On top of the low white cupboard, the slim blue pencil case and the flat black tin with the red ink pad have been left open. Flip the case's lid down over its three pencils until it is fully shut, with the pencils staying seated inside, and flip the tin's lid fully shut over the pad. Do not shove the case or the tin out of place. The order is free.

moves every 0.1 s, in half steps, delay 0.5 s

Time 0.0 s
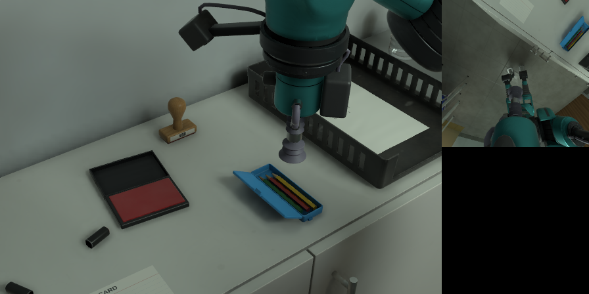C537 R517588365500600500515500599040e560575409

hold
R498506508500506500500
R491514520499514502500
R485522535497524503500
R480530544496532505500
R478534550496536505500
R477536551496536505500
R477536551497536503500
R477534551499538504500
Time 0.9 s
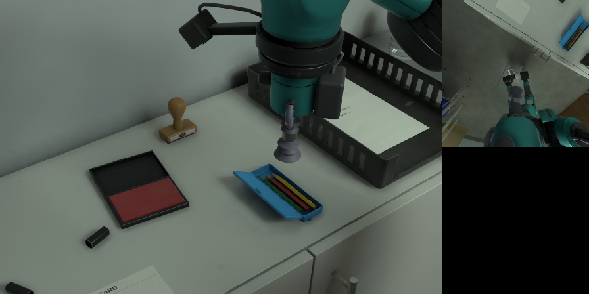C537 R515591369498600499526502597040e561577412

R477534551498538506500
R477536551496536505500
R477536551496536505500
R477536551498538506500e512514521
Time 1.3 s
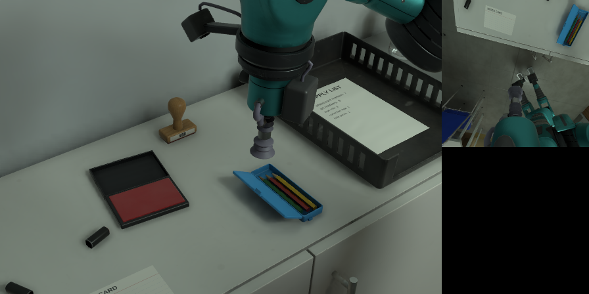C537 R510599380495600497551505586040e563582420

R477536551498538506500e513512519
R477536551496536505500
R477536551496536505500
R478536550498536506500
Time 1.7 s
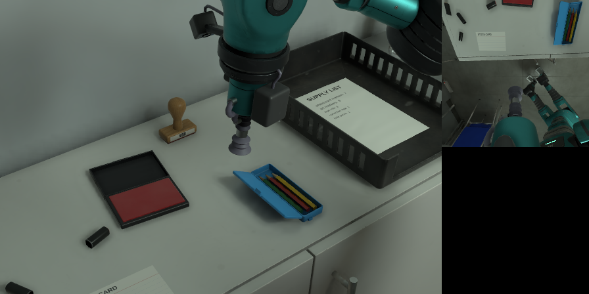C537 R504608393490599497576510565040e565587426

R476536549498536506500
R476538549496538505500
R478538550496538505500
R478538550496536505500
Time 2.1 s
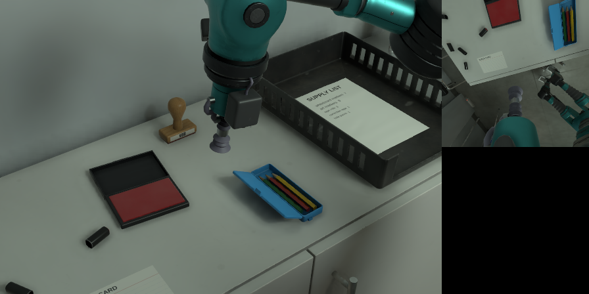C537 R498616404485599498590514540040e567590430

R478538550498536506500
R478538550498536506500
R478538550496536505500
R476540547496538505500
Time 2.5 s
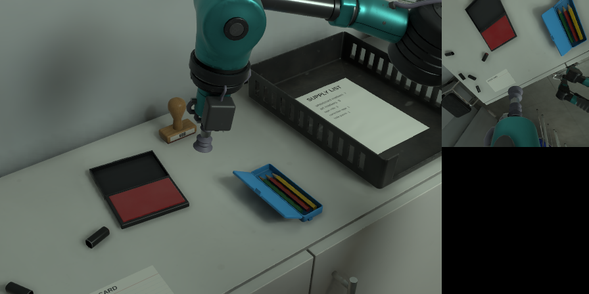C537 R493624415481598500597519512040e568595432

R476540547498538506500
R478540548499536504500
R479540546498536506500
R477542545498536506500
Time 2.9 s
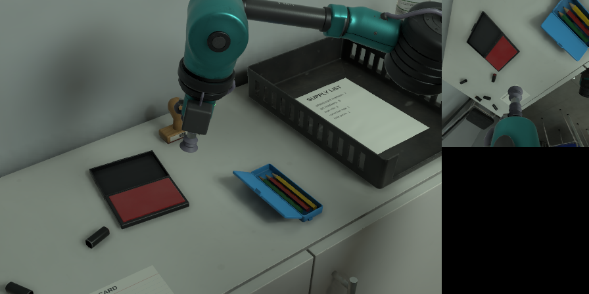C537 R489632425479598503597521488040e567599433

R477542545496536505500
R476544543496538505500
R476546541498538506500
R479550539498536506500
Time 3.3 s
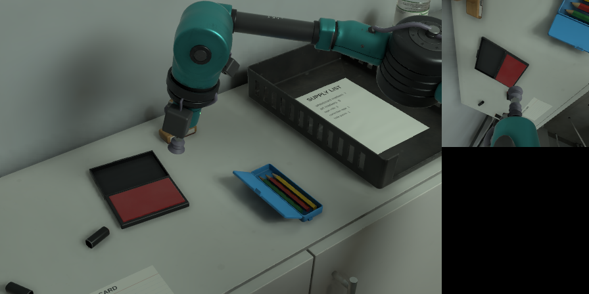C537 R483642437477597508587525457040e564604432

R482544530499530504500
R486536518499524504500
R493522508499514502500
R497508503499506502500
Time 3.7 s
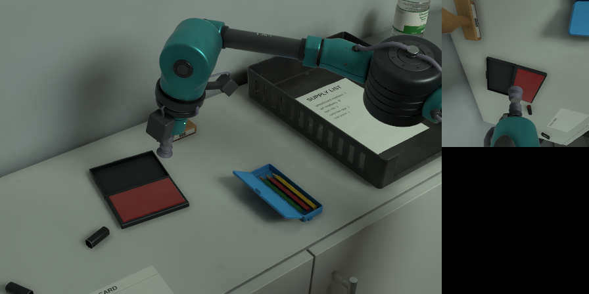C537 R478651445476596512573526436040e558610429

hold
R500500500
R502500501500500500460
R500508500499500497500
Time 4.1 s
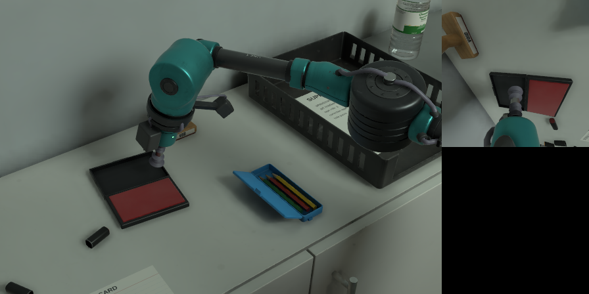C537 R475659450476596515559526424040e553615424

R498522499497500495500
R498528499498500493500
R500524500
R498516499
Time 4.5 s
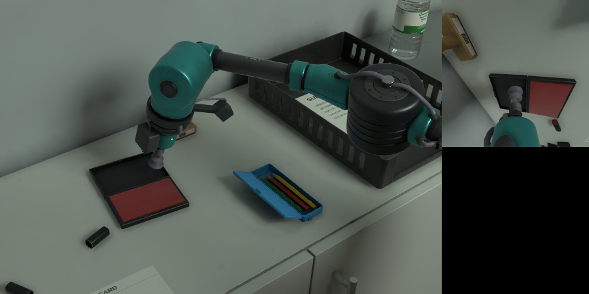C537 R475659450476596515558526423040e554615424

R500512500
R503508497497500497500
R512504495494500492500
R513502494496500492500
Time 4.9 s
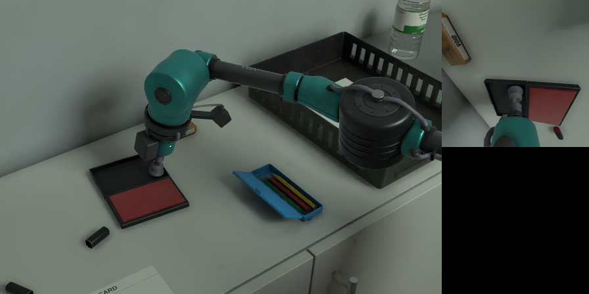C537 R475664450480597513559523423000e550619420

hold
hold
hold
R505502497497500495500
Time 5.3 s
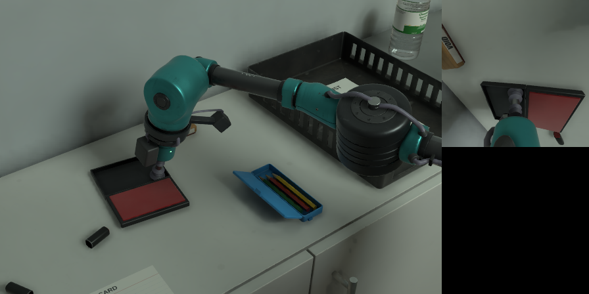C537 R476665449483598511560519422000e549620419

R508502494494500492500
R506500494
R503498499501500498500
R499496502510500495500
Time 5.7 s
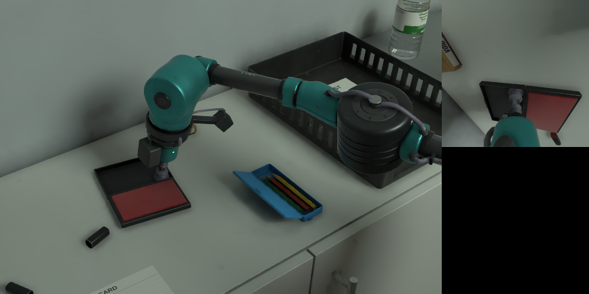C537 R477665449484598510560518422000e550620420

R497494501518502491500
R499492502514502494500
R499496502
hold
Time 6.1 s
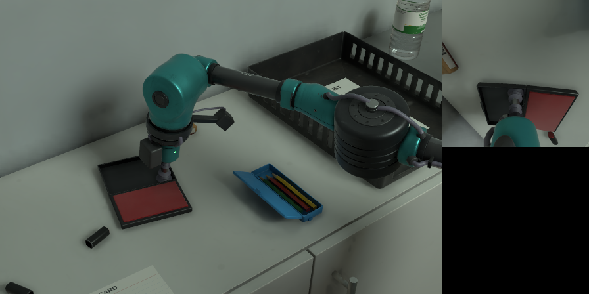C537 R478665448488599509561514422000e549620418

hold
hold
R499500502510500503500
R497498501519498506500
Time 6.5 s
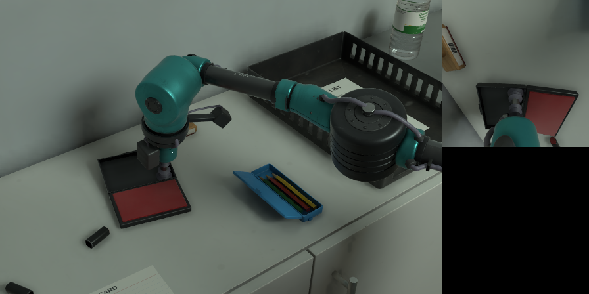C537 R478664449492598518561519423000e547619415

R497498503526496511500
R495498503529494514500
R493496502531492514500e522468522
R491494501531490514500
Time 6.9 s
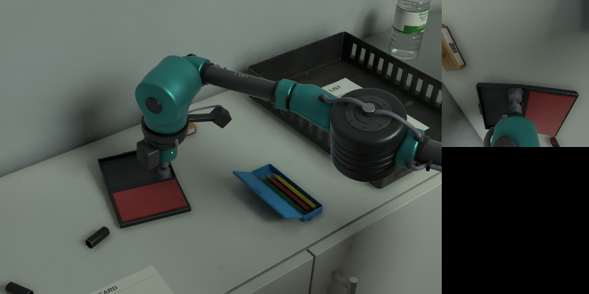C537 R478664449491597521561521423000e548618417

R491494501531490514500
R493494502531492514500
R495494503531494516500e508488509
R496494501531494516500e510498509
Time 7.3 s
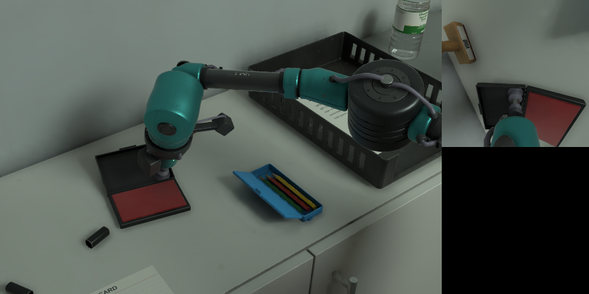C537 R477664449480588543561546435000e554612425

R498494499527496515500
R499494497523500514500
R501498498518500510500
R500500500511500504530
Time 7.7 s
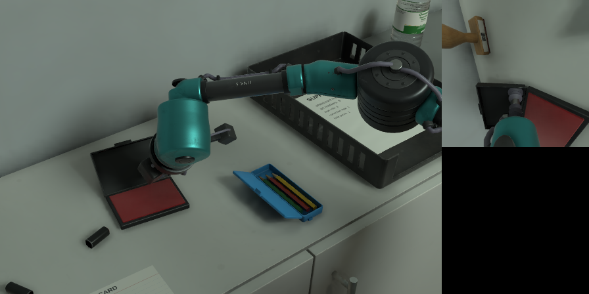C537 R475663449469575559558564449000e556608426

R503500499
R504498495
hold
hold
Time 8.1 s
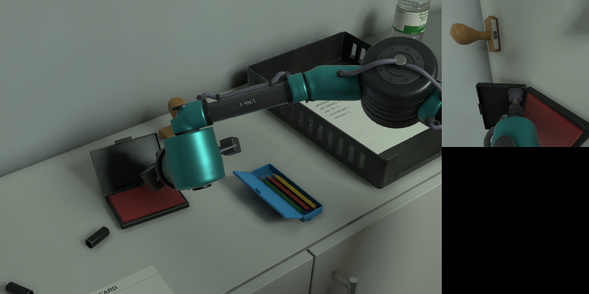C537 R475662449461560570552577463000e557606426

R500500500
hold
R500500500498500499500
R500498500492502498500
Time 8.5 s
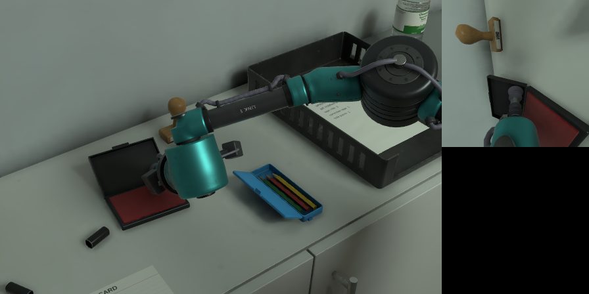C537 R476661449461558571552578464040e557606426

R501496498485502495500
R501494498477502493500
R500492500471502491500
R497496503470502490500
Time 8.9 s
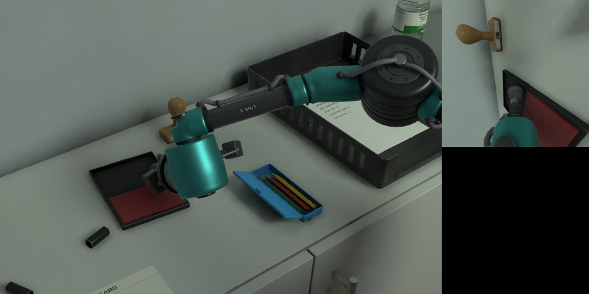C537 R476661449461559571552577464040e557606426

R496500507470502490500
R495504509470502490500
R496504507470502490500
R496506505470502490500
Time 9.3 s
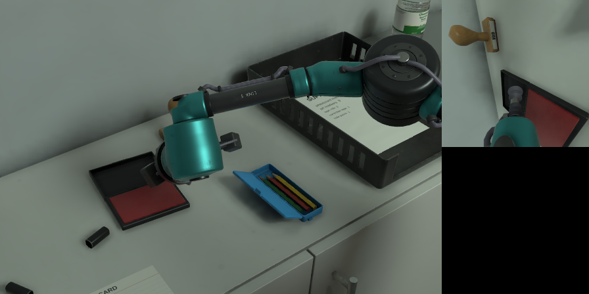C537 R475660448467574559555566449040e558607428

R496508505471502491460
R496508505471502491500
R499508504475502492500
R500512500485502495500
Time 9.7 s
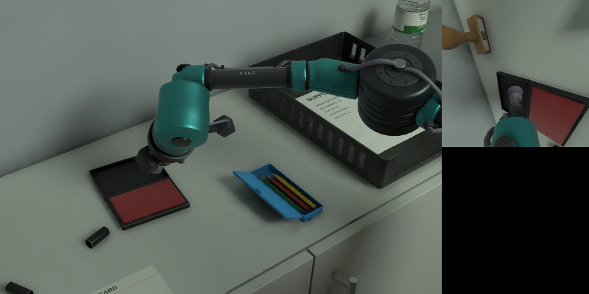C537 R475660450473586543559550436040e556611427

R500512500
R499508502499500497500
R499504502503500499500
R497500501515502500500
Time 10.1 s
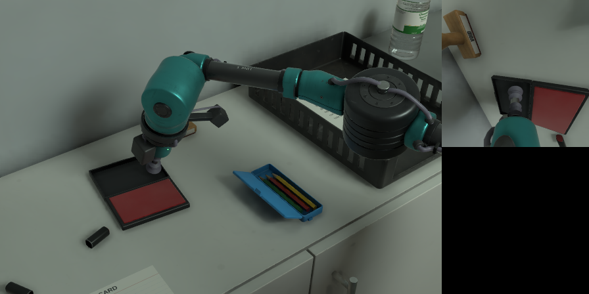C537 R474662451480596522560530426000e550617420

R499494504525504502500
R499494502517502499500
R500498500506500500500
hold
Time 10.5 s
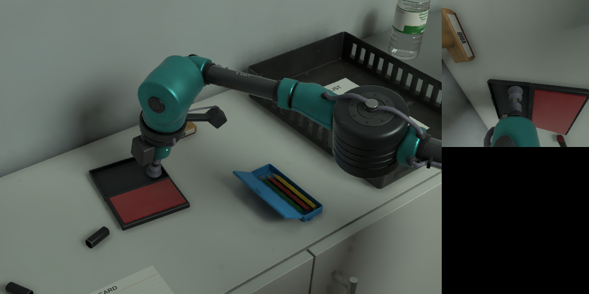C537 R474664451482596521561528426000e548619417

hold
R496496507492498506500
R494496513481496513500
R493500515478496516500
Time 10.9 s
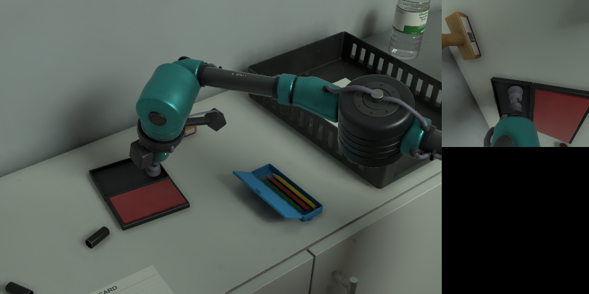C537 R474663451482593533559537429000e550617420

R492504512481496515500
R493508508487498508500
R499514502
R508510496497500495500
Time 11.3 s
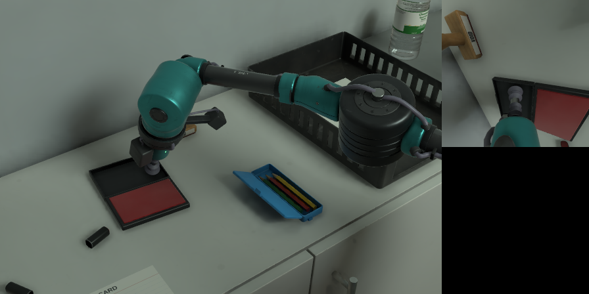C537 R473663453477594526559535427000e551617421

R517504493495500490500
R521504486492500485500
R526504485491500482500
R525502487491500482500
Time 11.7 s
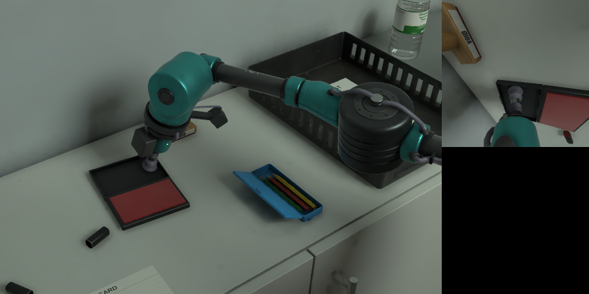C537 R472665454471594516558531425000e551621421

R523502488490500484500
R513502492
R503500497
R499494502511500497500
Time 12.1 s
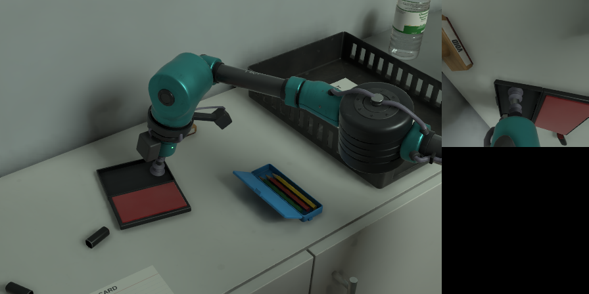C537 R477665452482598511561520423000e551620421

R499490502523502495500
R499486502525502495500
R499486502522502497500
R500492500513500498500
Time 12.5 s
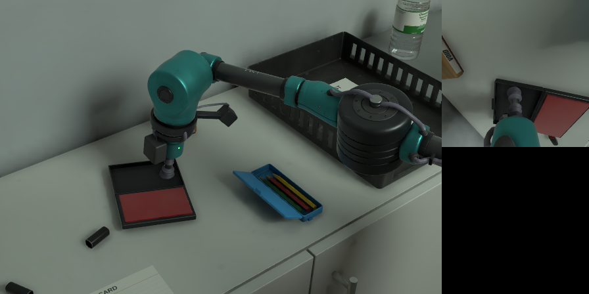C537 R479665450487599507562514423000e550620420

R500498500504500499500
hold
hold
hold
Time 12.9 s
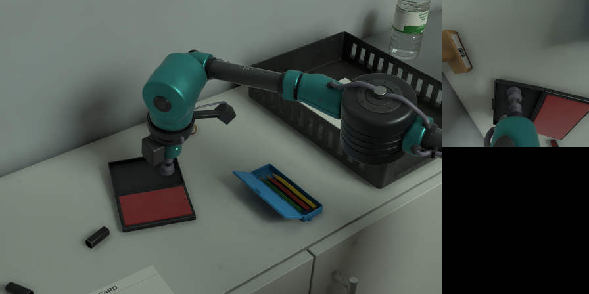C537 R479662451491596525562525425000e551616421

R498496499510500503500
R498494499519500506500
R500492500527498509500
R501490498530498510500
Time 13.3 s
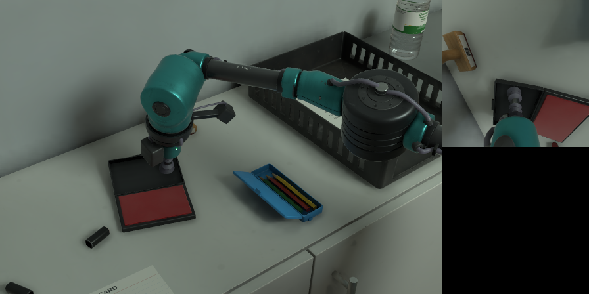C537 R479662451491596526562526425000e551616421

R501490498532496510500
R498490499532494510500
R496488499532494510500
R496488499532492510500
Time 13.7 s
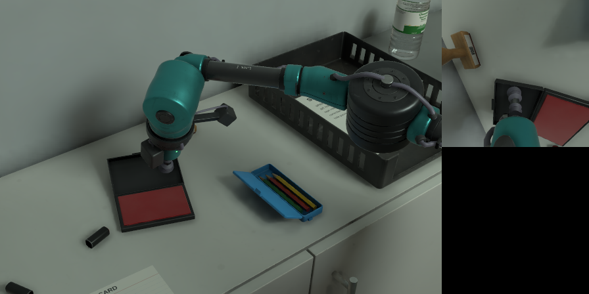C537 R479661451487592538561538430000e554613425

R496488499534490511500
R497490497534490511500
R495490496532490510500e502496501
R497490497532490512500e505500504
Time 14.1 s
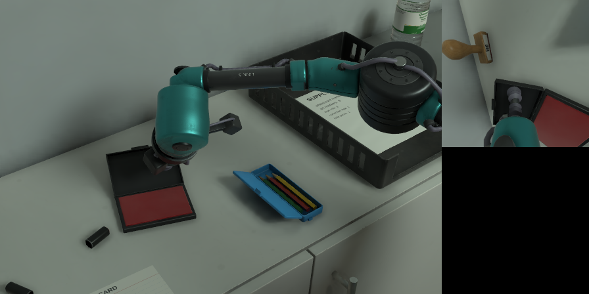C537 R479659450477576561559561446000e557608427

R499492496533490515500
R500492494533490515500
R498490493531492514500
R500492494531494514500
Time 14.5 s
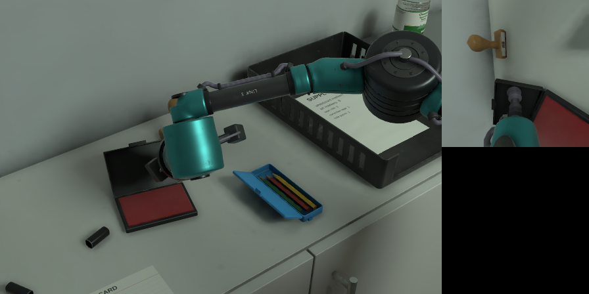C537 R478657450467559574557575465000e558605427

R502494492531496514500
R505494491531496516500
R503494490529498516500
R502496492525500512500
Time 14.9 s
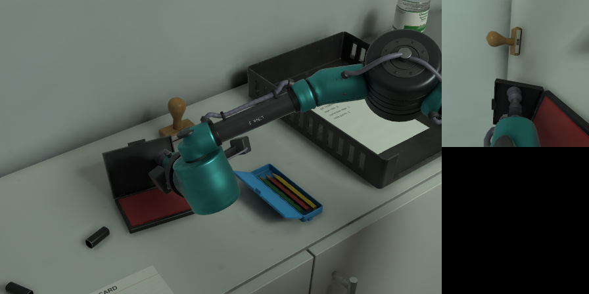C537 R478655448456535583549586489000e557604426

R502500492518500508500
R503502497509500505530
R503502497503500503500
R503500497
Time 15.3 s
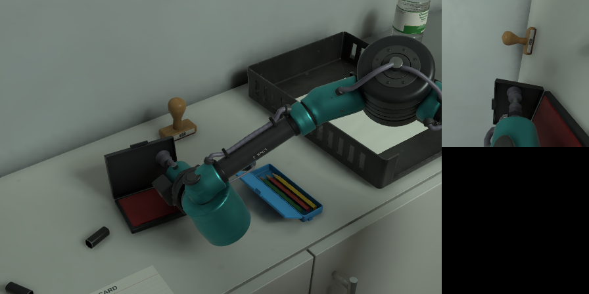C537 R479654447451510587538592511000e554605423

hold
R500500500
hold
hold
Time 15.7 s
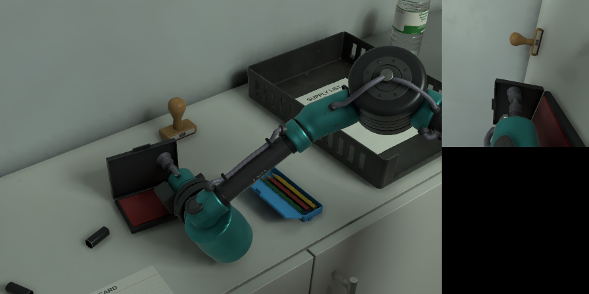C537 R479654446451501587534592519000e553607422

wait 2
R501500496493502496500
R504500493486504491500
R507496490478504489500
R509494486473502485500
R506494487469500484500
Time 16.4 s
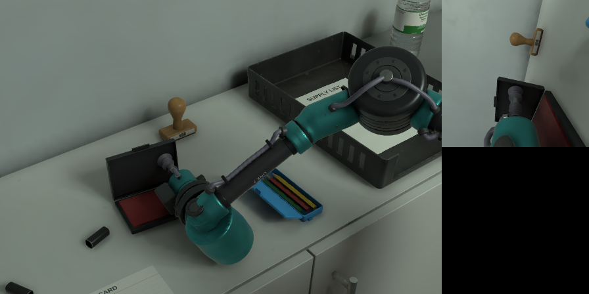C537 R479654445451500587534592519040e553607422

R506490489469500484500
R504486495469500484500
R503486499469500484500
R501484503469500484500e520500521
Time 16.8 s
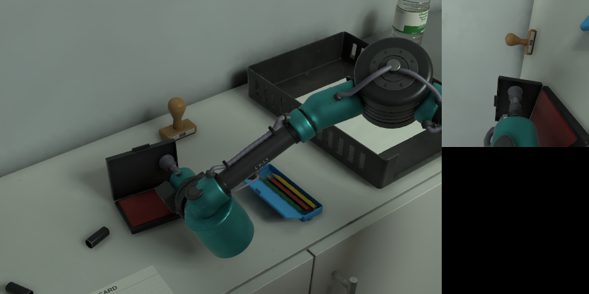C537 R481653443454518587542590504040e555604424

R501484504469500484500e519506521
R500484506469500484500
R498484508469500484500
R497484510469500484500
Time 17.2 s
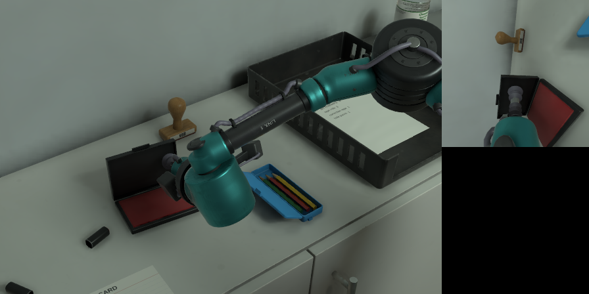C537 R482650441458543580553583483040e560600428

R496486511469500484500
R496488511469500484500
R496492511469500484500
R494496511469500486500
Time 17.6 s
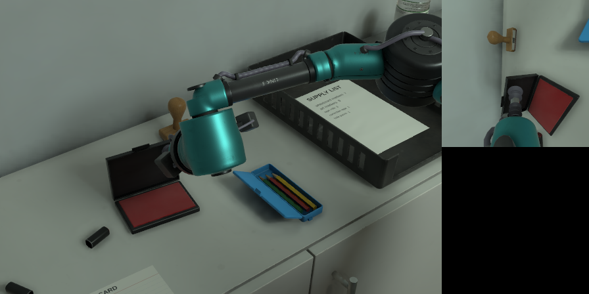C537 R481646443466568565564568463040e563601431

R497500510471502484500
R498502508471500484500
R496504505469500484500
R496506505469500484500
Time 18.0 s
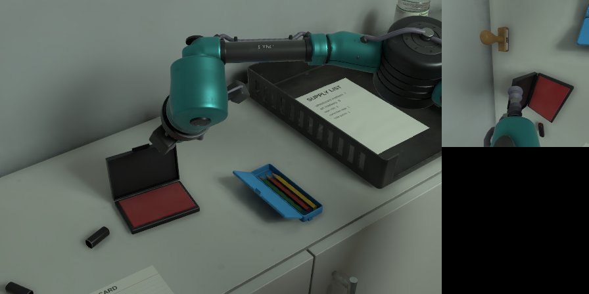C537 R480644445475585547571549449040e562602430

R499508504473500487500
R502510501483500493500
R503510497
R506504487
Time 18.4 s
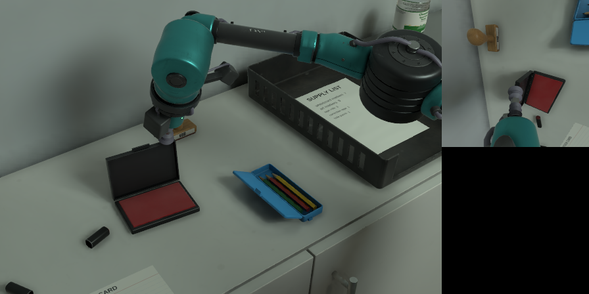C537 R480644447487596526576526440040e556606425

R512500476
R515500473
R514502475498500499500
R515504473491500495500
